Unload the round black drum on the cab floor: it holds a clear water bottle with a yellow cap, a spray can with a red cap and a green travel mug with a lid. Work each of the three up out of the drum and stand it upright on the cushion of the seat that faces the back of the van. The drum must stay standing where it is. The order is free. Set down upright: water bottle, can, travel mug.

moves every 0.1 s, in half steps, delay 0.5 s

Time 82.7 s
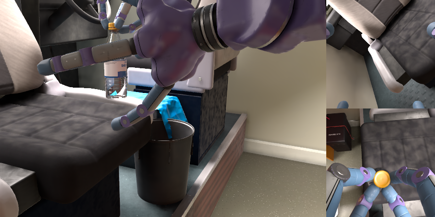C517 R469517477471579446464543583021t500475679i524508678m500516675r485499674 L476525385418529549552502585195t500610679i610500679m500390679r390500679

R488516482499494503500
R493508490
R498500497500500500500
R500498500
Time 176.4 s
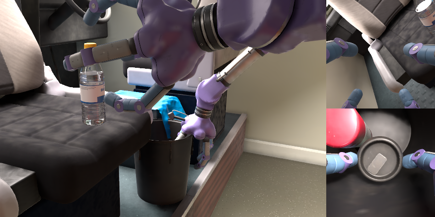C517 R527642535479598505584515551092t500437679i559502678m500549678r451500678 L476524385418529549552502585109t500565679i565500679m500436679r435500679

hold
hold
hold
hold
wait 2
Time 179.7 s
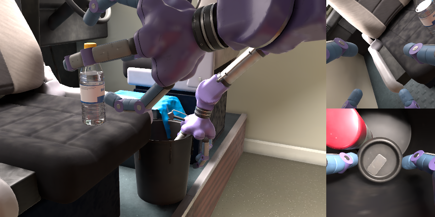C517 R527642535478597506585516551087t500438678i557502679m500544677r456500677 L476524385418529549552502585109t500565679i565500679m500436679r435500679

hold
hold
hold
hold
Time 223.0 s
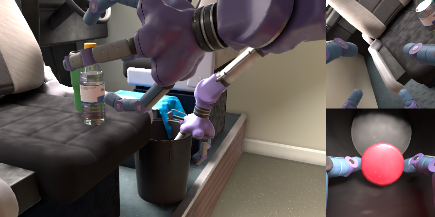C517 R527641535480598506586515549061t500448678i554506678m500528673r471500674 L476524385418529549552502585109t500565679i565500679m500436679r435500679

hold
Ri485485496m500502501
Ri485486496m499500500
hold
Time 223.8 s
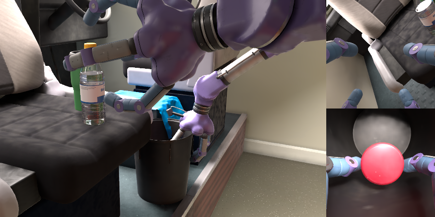C517 R526638535480598505586515549061t500447679i554506678m500528673r471500674 L476524385418529549552502585109t500565679i565500679m500436679r435500679

R506460498500500504500
R505456497502500506500m501499500
R508452497502500506500
R506448498502500506500
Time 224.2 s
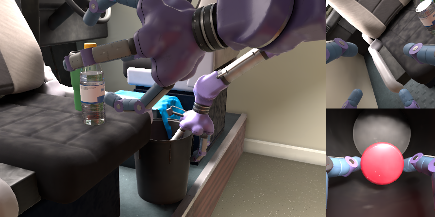C517 R526637535479598505586515549062t500447679i554505678m499529674r471500674 L476525385418529549552502585109t500565679i565500679m500436679r435500679

R507446500
R506444498502500503500
R503440498
R500434500501500502500
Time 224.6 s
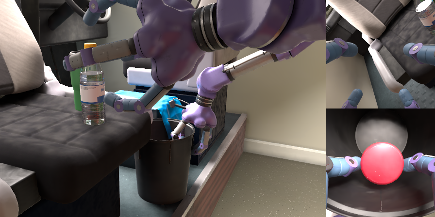C517 R527629535476597507585517549063t500447679i554505678m500530674r471500674 L476524385418529549552502585109t500565679i565500679m500436679r435500679

R495426503
R487416506498496501500
R478406510500494500500
R472402511499492498500
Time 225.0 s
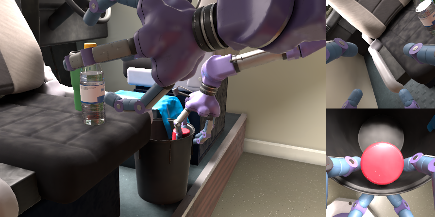C517 R528618535473596508585520549062t500447679i554505678m500529674r471500674 L476524385418529549552502585109t500565679i565500679m500436679r435500679

R470402512499490498500
R471402514500490500500
R470402512500490500500
R469400511499490498500
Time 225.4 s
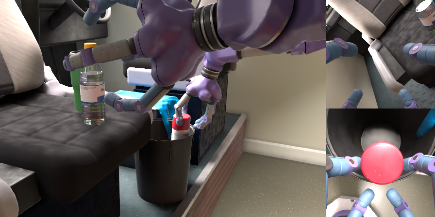C517 R528602535472596508584521550062t500447679i554505678m500529674r471500674 L476524385418529549552502585109t500565679i565500679m500436679r435500679

R467400512499490498500
R465402508499488498500
R462402508500484500500
R459404507500482500500
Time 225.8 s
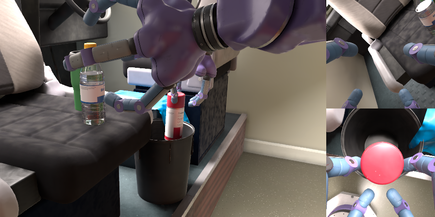C517 R522582537472596506580520556062t500447679i554505678m500529674r471500674 L476524385418529549552502585109t500565679i565500679m500436679r435500679

R458404506500480500500
R456406502500478500500
R455406501500478500500
R456412495500474500500
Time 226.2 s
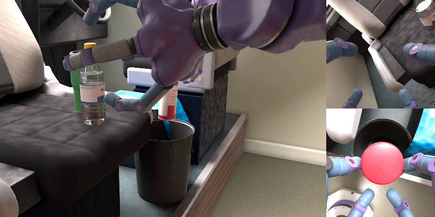C517 R516561539472596503576520562062t500447679i554505678m500529674r471500674 L476524385418529549552502585109t500565679i565500679m500436679r435500679

R456422488500470500500
R461444477499468498500
R466468470500466500500
R471488462500466500500
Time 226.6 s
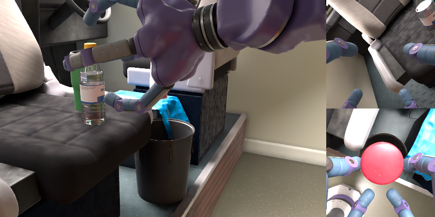C517 R507541540471596500566520572062t500447679i554505678m500529674r471500674 L476524385418529549552502586109t500565679i565500679m500436679r435500679

R476498459500466500500
R477502458500466500500
R477504458498466501500
R477504458500466500500
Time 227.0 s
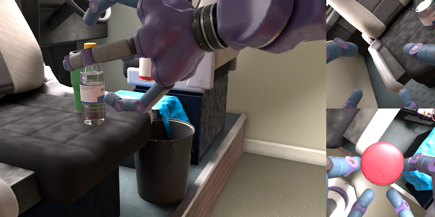C517 R498526538473596494550519584062t500447679i554505678m500529674r471500674 L476524385418529549552502586109t500565679i565500679m500436679r435500679

R476504456500466500500
R474502457501466502500
R476502459498466501500
R477502458498468501500
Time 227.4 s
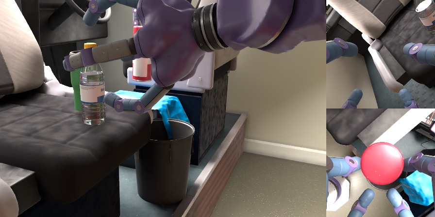C517 R493524529476596488527519594062t500447679i554505678m500529674r471500674 L476524385418529549552502586109t500565679i565500679m500436679r435500679

R477502458500468500500
R476502456500466500500
R476502459500466500500
R477504458501466502500
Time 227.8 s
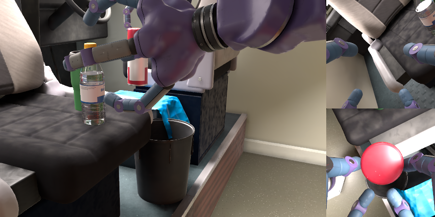C517 R488526520480596482503519598062t500447679i554505678m500529674r471500674 L476524385418529549552502586109t500565679i565500679m500436679r435500679

R477504458501468502500
R477506458500472500500
R477506460500474500500
R477508460500476500500
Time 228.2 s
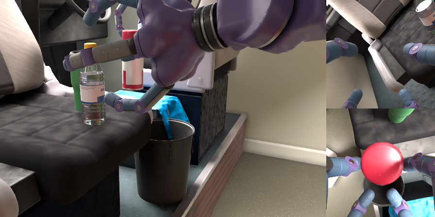C517 R483526511485596478479519596062t500447679i554505678m500529674r471500674 L476524385418529549552502586109t500565679i565500679m500436679r435500679

R477508460501478502500
R478508462501478502500
R479508464501478502500
R479508464500480500500
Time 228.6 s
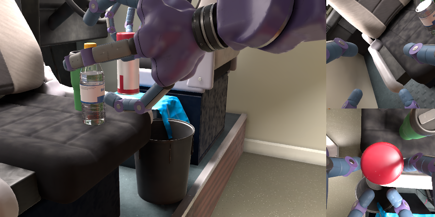C517 R479527502491597476457518589062t500447679i554505678m500529674r471500674 L476524385418529549552502586109t500565679i565500679m500436679r435500679

R480506465500480500500
R485504474500484500500i486487496
R491502482499490503500
R495502492
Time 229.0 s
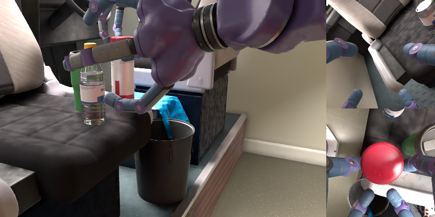C517 R474529493495597475443518580062t500447679i554505678m500529674r471500674 L476524385418529549552502586109t500565679i565500679m500436679r435500679

R498500497
R500498500500500500500
R500498500
hold
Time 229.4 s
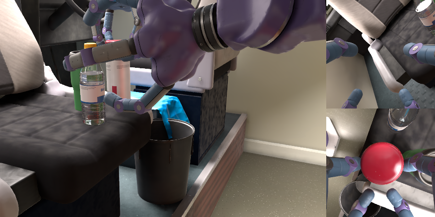C517 R470531486499597475432518571062t500447679i554505678m500529674r471500674 L476525385418529549552502586109t500565679i565500679m500436679r435500679

hold
hold
R499502498
R497504495
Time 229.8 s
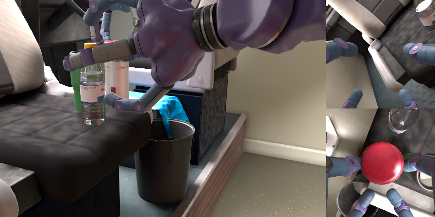C517 R470531485499597475431517570062t500447679i554505678m500529674r471500674 L476524385418529549552502585109t500565679i565500679m500436679r435500679

R496506493
R495506492
R495508492
R495506492500500500500
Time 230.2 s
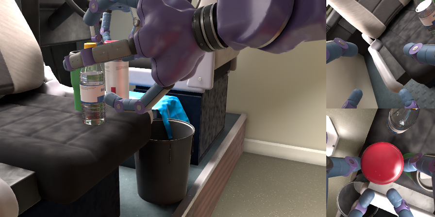C517 R470531485499597475430517570062t500447679i554505678m500529674r471500674 L476524385418529549552502585109t500565679i565500679m500436679r435500679

R497506495
R498506497
R498506497500500500500
R499506498
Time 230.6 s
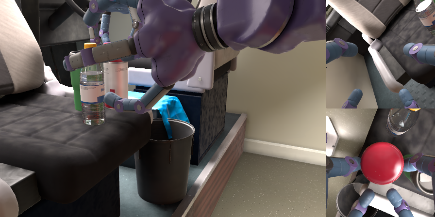C517 R469533484499597475431517570062t500447679i554505678m500529674r471500674 L476524385418529549552502585109t500565679i565500679m500436679r435500679

R500506500
R500508500
R500506500
R500506500
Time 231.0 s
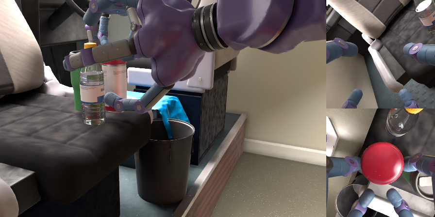C517 R468534483499597476431517570062t500447679i554505678m500529674r471500674 L476524385418529549552502585109t500565679i565500679m500436679r435500679

R500506500
R500506500
R500500500
hold
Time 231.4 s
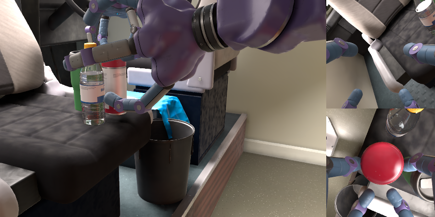C517 R468536482499597476430517570062t500447679i554505678m500529674r471500674 L476524385418529549552502585109t500565679i565500679m500436679r435500679

hold
hold
R500500500
hold
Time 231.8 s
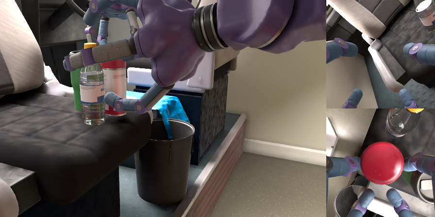C517 R468537482499597475430517570062t500447679i554505678m500529674r471500674 L476524385418529549552502585109t500565679i565500679m500436679r435500679

Ri486491497
Rt500505499i493496499
Rt500499500i500499500
R501500502t500497500i502499500m500503500r497500500
Rt500496500i504499500m500505501r495500501
Rt500489500i511498500m500521503r478500503
Rt500482500i518496500m500532504r469500504
Rt500489500i511496500m500529503r472500503
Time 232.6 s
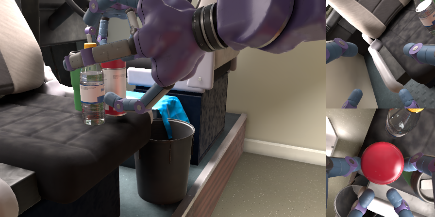C517 R468536482499597476430517570062t500447679i555505679m500529674r471500674 L476524385418529549552502585109t500565679i565500679m500436679r435500679

Rt500499500i502497500m500518502r483500502
Rt500504500i496499500m500508501r492500501
Rm500504500
Rr498500500
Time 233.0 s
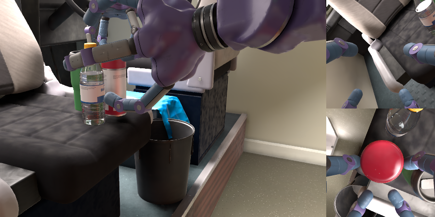C517 R468536483499597476430517570076t500441679i560504679m500536675r463500675 L476524385418529549552502585109t500565679i565500679m500436679r435500679

R498498501
R499498503
R500498504
hold
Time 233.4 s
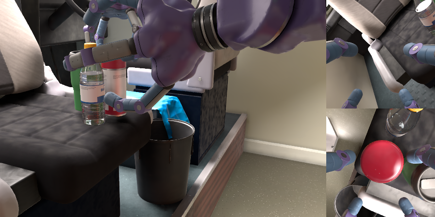C517 R468536483499597476430517570113t500432679i569500679m500564679r436500679 L476524385418529549552502585109t500565679i565500679m500436679r435500679

hold
R500500500
R499492506
R499482513
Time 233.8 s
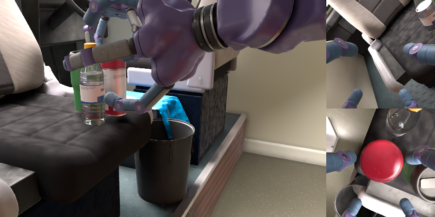C517 R468536483499597476430517570114t500433679i567500679m500566679r434500679 L476524385418529549552502585109t500565679i565500679m500436679r435500679

R498474516
R501474516
R500474519
R502474525500504500500
R508476542496512500500
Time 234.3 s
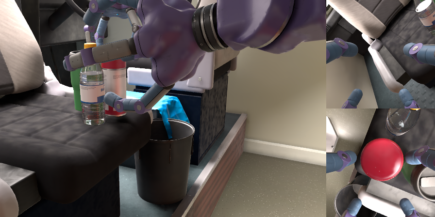C517 R468536484499597476430517570114t500433679i567500679m500566679r434500679 L476524385418529549552502585109t500565679i565500679m500436679r435500679

R519482559494520502500
R523488573491524501500
R525486575491526501500
R523486576489528502500
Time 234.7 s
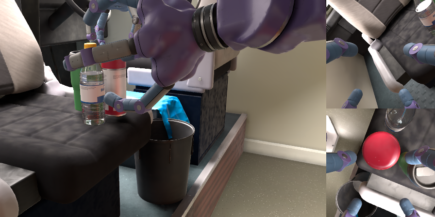C517 R468530487499597476430517570114t500433679i567500679m500566679r434500679 L476524385418529549552502585109t500565679i565500679m500436679r435500679

R525486575491528504500
R525486575491526504500
R525486575491526501500
R522486571491526501500
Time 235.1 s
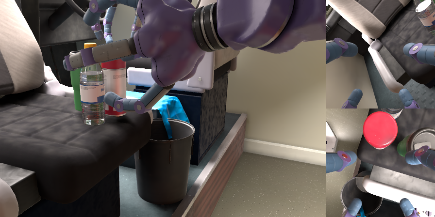C517 R471526498495596472439519577114t500433679i567500679m500566679r434500679 L476524385418529549552502585109t500565679i565500679m500436679r435500679

R522486567491524501500
R517490551494518502500
R511494536496512500500
R505498516
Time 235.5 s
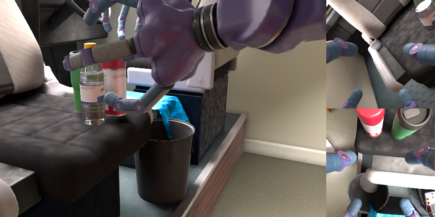C517 R475523514486594468455523586114t500433679i567500679m500566679r434500679 L476524385418529549552502585109t500565679i565500679m500436679r435500679

hold
hold
hold
hold
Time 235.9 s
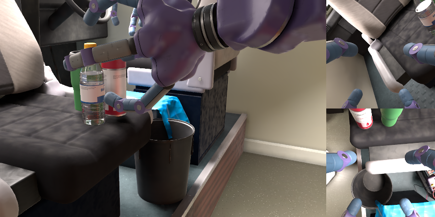C517 R480520527479591465470528591114t500433679i567500679m500566679r434500679 L476524385418529549552502585109t500565679i565500679m500436679r435500679

hold
hold
hold
hold
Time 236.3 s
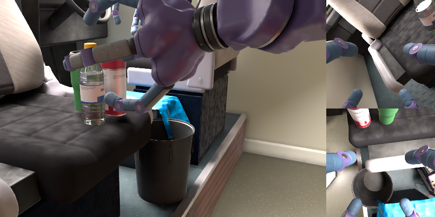C517 R480519529478591465472529592114t500433679i567500679m500566679r434500679 L476524385418529549552502585109t500565679i565500679m500436679r435500679

hold
hold
hold
hold
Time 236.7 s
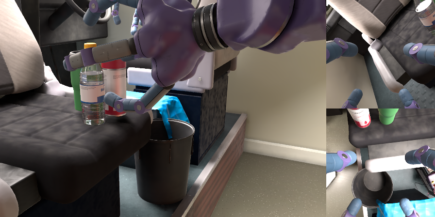C517 R480519529479591465472529592114t500433679i567500679m500566679r434500679 L476524385418529549552502585109t500565679i565500679m500436679r435500679

hold
hold
hold
hold
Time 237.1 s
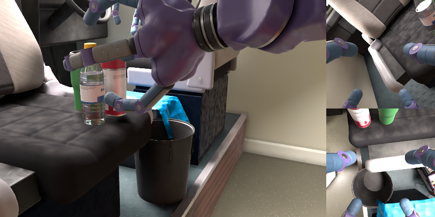C517 R480519529479591465472529592114t500433679i567500679m500566679r434500679 L476524385418529549552502585109t500565679i565500679m500436679r435500679

done
